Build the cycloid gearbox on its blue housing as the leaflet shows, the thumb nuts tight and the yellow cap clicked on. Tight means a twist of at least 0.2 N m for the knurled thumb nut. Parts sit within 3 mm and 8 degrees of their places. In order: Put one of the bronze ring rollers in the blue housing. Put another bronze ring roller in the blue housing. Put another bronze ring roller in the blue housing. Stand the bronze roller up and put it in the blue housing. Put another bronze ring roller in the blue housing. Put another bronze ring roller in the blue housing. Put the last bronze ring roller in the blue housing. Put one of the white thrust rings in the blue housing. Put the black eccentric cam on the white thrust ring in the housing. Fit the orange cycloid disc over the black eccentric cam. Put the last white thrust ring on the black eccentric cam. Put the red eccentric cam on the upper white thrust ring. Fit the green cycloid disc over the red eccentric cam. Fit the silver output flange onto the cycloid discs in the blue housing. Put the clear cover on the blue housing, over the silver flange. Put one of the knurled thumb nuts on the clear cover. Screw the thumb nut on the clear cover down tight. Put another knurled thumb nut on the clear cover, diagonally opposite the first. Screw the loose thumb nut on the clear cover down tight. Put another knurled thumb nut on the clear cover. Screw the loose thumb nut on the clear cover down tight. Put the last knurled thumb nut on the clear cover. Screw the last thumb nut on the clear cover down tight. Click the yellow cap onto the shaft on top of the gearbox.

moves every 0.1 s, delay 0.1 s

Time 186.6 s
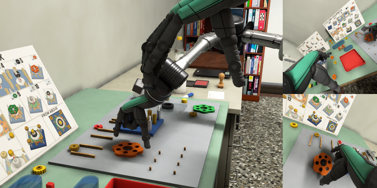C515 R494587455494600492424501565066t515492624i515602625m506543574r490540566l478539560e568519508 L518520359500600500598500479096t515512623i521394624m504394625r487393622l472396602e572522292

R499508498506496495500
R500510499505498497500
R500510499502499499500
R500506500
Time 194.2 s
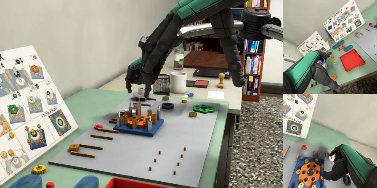C515 R497570509493599492426500567036t515511624i515581625m506543574r490541566l479539559e596515531 L518520358500600500598500479096t515512623i521394624m504394625r487393622l472396602e572521292

R487525544496496506500t500499500i500499500
R489523539496497505500t500502500i500499500
R491521531497498505500t500507499i501491499m500500499r500500499l500500499
R495518519t500501500i500499500m500500501r500499500l500500501
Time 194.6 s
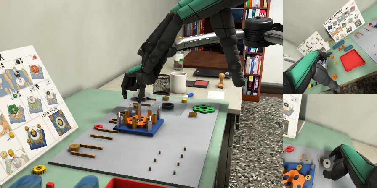C515 R492580526487598485422499563031t515515624i515577625m506543574r490540566l479539559e601522534 L518520359500600500598500479096t515512623i521394624m504394625r487393622l472396602e572521292

R498514508499499502500t500504500i500496500m500501500r500499500l501500500
R500508502t500499500i500504500m500500501r500500501l500500501
Ri500502500
R500500500t500499500
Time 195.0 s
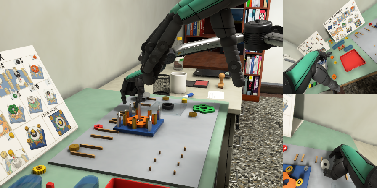C515 R491585530484597484422498562026t515518624i515575625m506543574r490540566l479539560e602524535 L518520358500600500598500479096t515512623i521394624m504394625r487393622l472396602e572521292

hold
hold
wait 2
R500506500
R500511500
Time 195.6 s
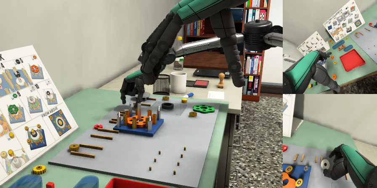C515 R491585530484597484422498562027t515517624i515576625m506543574r490540566l479539560e602524534 L518520358500600500598500479096t515512623i521394624m504394625r487393622l472396602e572521292

R500512500
R499509500
R499505500
hold
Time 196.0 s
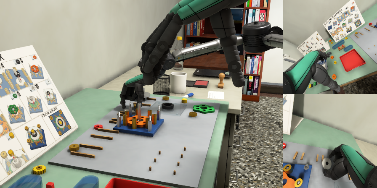C515 R491590530484597484422498562027t515517624i515576625m506543574r490540566l479539560e601526534 L518520359500600500598500479096t515512623i521394624m504394625r487393622l472396602e572521292

hold
Rt500503500i500498500
Rt500505500i500495500
hold
Rt500504500i500496500
Rt500504500i500496500
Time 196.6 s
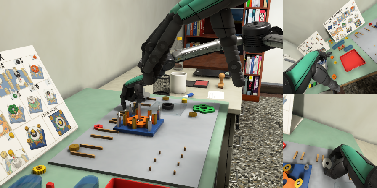C515 R491590530484597484422498562021t515522624i515572625m506543574r490540566l479539560e601526534 L518520358500600500598500479096t515512623i521394624m504394625r487393622l472396602e572521292

Ri500496500
Rt500504500i500496500
Rt500504500i500495500
Rt500504500i500495500
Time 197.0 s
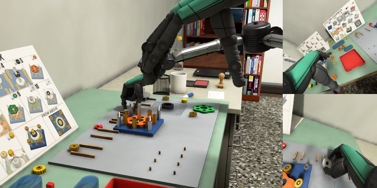C515 R491590530484597484422498562016t515525624i515569625m506543574r490540566l479539560e601526534 L518520358500600500598500479096t515512623i521394624m504394625r487393622l472396602e572521292

Rt500504500i500495500
Rt500505500i500494500
Ri500499500
Rt500500499i500497499
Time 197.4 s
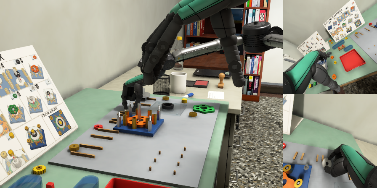C515 R491590530484597484422498562011t515528625i515566626m506543574r490540566l479539560e601526534 L518520358500600500598500479096t515512623i521394624m504394625r487393622l472396602e572521292

Rt501505499i501492498m500500499r500500499l500500499
Rt501510497i502487496m500500497r500500497l501500497
Rt501513496i502484495
Rm500500497r500500497
R501501499m500500497r500500497l501500497
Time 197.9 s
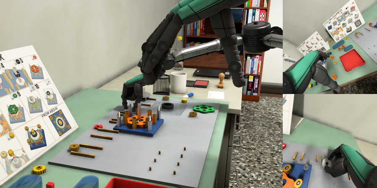C515 R491590530484597484422498562012t515528624i515565626m506543572r490540564l479539557e601526534 L518520358500600500598500479096t515512623i521394624m504394625r487393622l472396602e572521292

Rt501514497m500500497r500500497
R501499500m500500497r500500497
R500490500m500500497r500500497l500500498
R500478500
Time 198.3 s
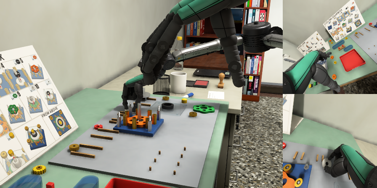C515 R491590530485597484422498562012t516528625i515565626m506543568r490540561l480539555e601526534 L518520358500600500598500479096t515512623i521394624m504394625r487393622l472396602e572521292

R500464499m500500497r500501497l500500498
R501459496e503485500
R504465485502500498500m500500497l500501498
R507474473504500497500
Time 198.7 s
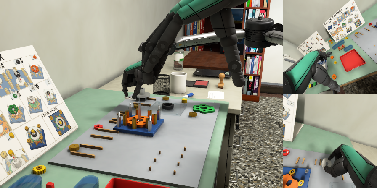C515 R491575528484597484422498562012t516528625i515565626m506544565r491541558l479539553e603522535 L518520359500600500598500479096t515512623i521394624m504394625r487393622l472396602e572521292

R509481459506499495500m500501498r499501499
R511483451507499494500
R512484448507499494500r499501499l500501499
R512486450507499494500
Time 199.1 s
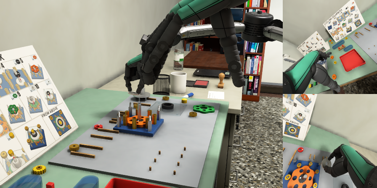C515 R496566508492600494421498561012t516528625i515565626m507544563r490541557l479541551e598516532 L518520358500600500598500479096t515512623i521394624m504394625r487393622l472396602e572521292

R509494459506498495500e482487488
R507503469504499496500m500501500r500502499l500501500
R504510483
R501513493501499499500
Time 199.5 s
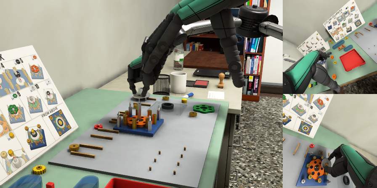C515 R499566495498600500420498560012t516528625i515565626m507545563r490543556l478542551e593512528 L518520358500600500598500479096t515512623i521394624m504394625r487393622l472396602e572522292

R500509500
hold
hold
hold
hold
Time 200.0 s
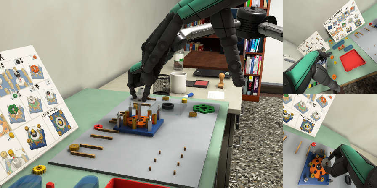C515 R499569495498600501420498559013t516528625i515565626m507545563r490543556l478542551e591513528 L518520358500600500598500479096t515512623i521394624m504394625r487393622l472396602e572522292

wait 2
R501501500
R500503500
R500504500
R500504500
R500505500
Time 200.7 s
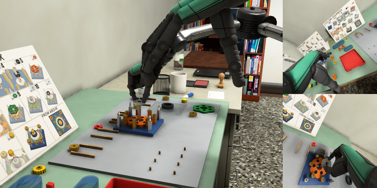C515 R499570495498600501420498559013t516528625i515565626m507545563r490543556l478542551e591513528 L518520358500600500598500479096t515512623i521394624m504394625r487393622l472396602e572522292

R500505500
R501504500
hold
hold
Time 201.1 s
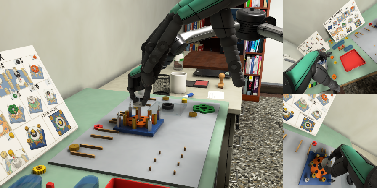C515 R499572495498600501420498559013t516528625i515565626m507545563r490543556l478542551e591514528 L518520358500600500598500479096t515512623i521394624m504394625r487393622l472396602e572522292

R500499500
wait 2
R500505501497500502500
R501512501494500504500
R502520502493500505500
R502524502493500505500
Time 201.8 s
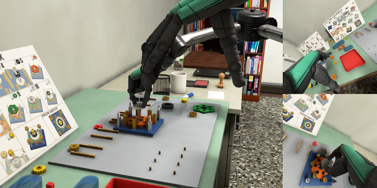C515 R499575495495600497420498560012t516528625i515565626m507545563r490543556l478542551e593516529 L518520358500600500598500479096t515512623i521394624m504394625r487393622l472396602e572522292

R501522501495500503500
R501517500497500502500
R501509500
hold
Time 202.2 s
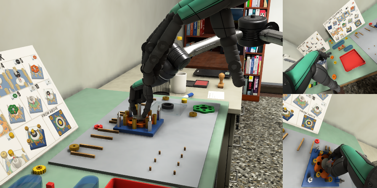C515 R500583495490599489420499560012t515528625i515565625m507545563r490543556l478542551e595521531 L518520359500600500598500479096t515512623i521394624m504394625r487393622l472396602e572522292

R500500500
hold
Ri502486496
R500499500t501510497i502490497m500500502r500499502l500499501
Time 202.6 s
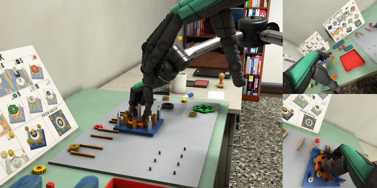C515 R500584495490599489420498560012t515528625i515565625m507545563r490543556l478542551e596521532 L518520358500600500598500479096t515512623i521394624m504394625r487393622l472396602e572522292

Rt500503499i501498499m500499507r500498506l501498505
Rt500498500i500504500r500499506l501497506
R500498500t500497500i500505500r500498508l501498507
R500489500m500500502
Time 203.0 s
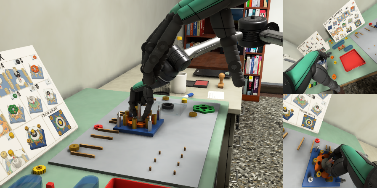C515 R500584495490599489420499560013t515527624i515566625m507544569r490542561l479539556e596521532 L518520358500600500598500479096t515512623i521394624m504394625r487393622l472396602e572522292

R500478500m500500502l500500502
R501466500m500500502l500500501e503485499
R499461500t500498500i500501500m500500502r500500501e502483498
R490468498500498499500m500500502e494490495
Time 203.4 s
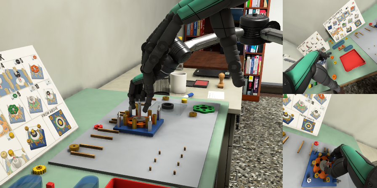C515 R500576495490599489420498560017t515525625i515570625m507544571r490540565l478539559e597518532 L518520359500600500598500479096t515512623i521394624m504394625r487393622l472396602e572521292

R479483497500497499500e485495491
R465498495501495499500m500500502e473498484
R454507494501493499500e466500478
R449512494500492499500
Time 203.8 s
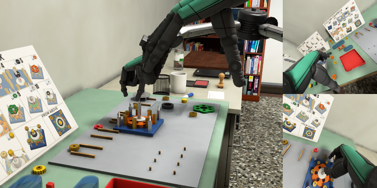C515 R491567494491599489417499556019t515523625i515570625m507544573r490540566l478539559e591514528 L518520358500600500598500479096t515512623i521394624m504394625r487393622l472396602e572521292

R450511494500493499500
R460514495501494500500
R471518496501496500500
R484518498500498501500
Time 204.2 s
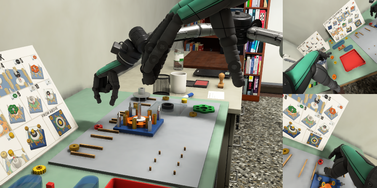C515 R471573492495599489412501547019t515523625i515570625m507544574r490540566l478539559e575517516 L518520358500600500598500479096t515512623i521394624m504394625r487393622l472396602e572522292

R494516499
R499509501
hold
R501500500
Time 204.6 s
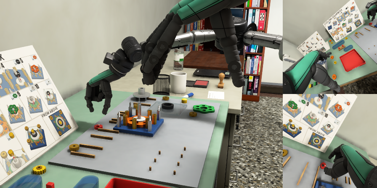C515 R467579492495599489411501545019t515523625i515570625m507544574r490540566l478539559e572521513 L518520359500600500598500479096t515512623i521394624m504394625r487393622l472396602e572522292

hold
hold
Rt500496501i499505501
Rt500486502i499517502
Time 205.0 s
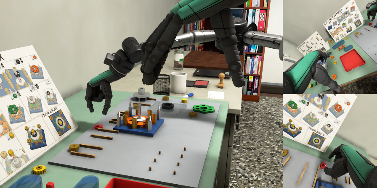C515 R467579492495599489411500546019t515523625i515571625m507544574r490540566l478539559e572521514 L518520358500600500598500479096t515512623i521394624m504394625r487393622l472396602e572522292

Rt500474501i499528500
Rt500470498i500527498
Rt500477496i501519496
Rt500488497
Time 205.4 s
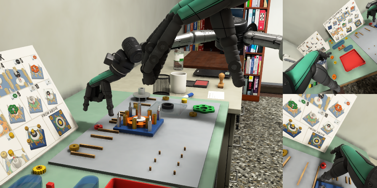C515 R467579492495599489411500546065t515492624i515601625m507544574r490540566l478539559e572521514 L518520358500600500598500479096t515512623i521394624m504394625r487393622l472396602e572522292

hold
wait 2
Rt500503501i500497501
Rt500508501i500492500
Rt500511501i500489500
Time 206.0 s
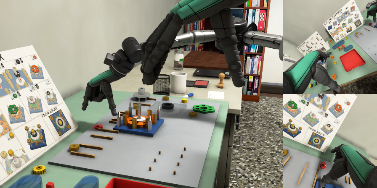C515 R467579492495599489411500546069t515489623i515601625m507544574r490540566l478539559e572521514 L518520358500600500598500479096t515512623i521394624m504394625r487393622l472396602e572522292

Rt500512501i500490498
Rt500510498i500490490
Rt500511492i500487482
Rt501512484i501490484
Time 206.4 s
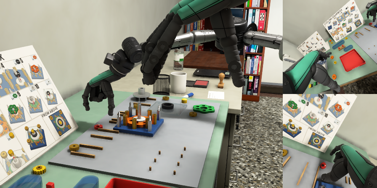C515 R467579492495599489411500546042t515506623i515582617m507544574r490540566l478539559e572521514 L518520358500600500598500479096t515512623i521394624m504394625r487393622l472396602e572522292

Rt501510484i501491491
Rt501509489i501497498
Rt500507495i500495500
Rt500504498i500496500
